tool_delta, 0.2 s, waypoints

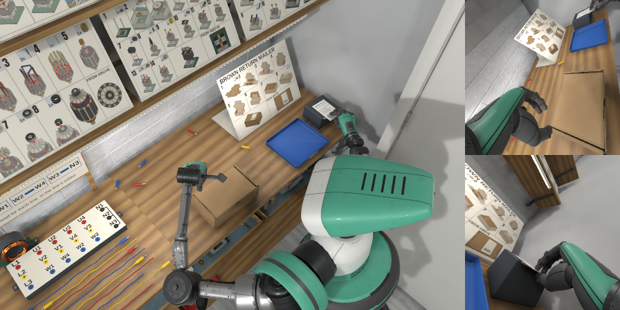R 476 1333 1264, -25 47 85, -12 -88 46, 0, tips 15 41 124, 24 55 126, 6 56 125, -10 40 66, -21 39 60. L -97 1231 824, 1 100 0, -7 0 -100, 32, tips 15 -24 124, 23 -71 126, 6 -70 125, -10 -40 66, -21 -39 60. Base. Camera 1410, 1 79 61, 100 -1 0

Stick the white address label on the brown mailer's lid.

R500499501500500500501t502519491i497489495m499489495r500500497l501500497 L500500500500500500502t500501500i500500500m500499500r500500500l500500500 B500500500
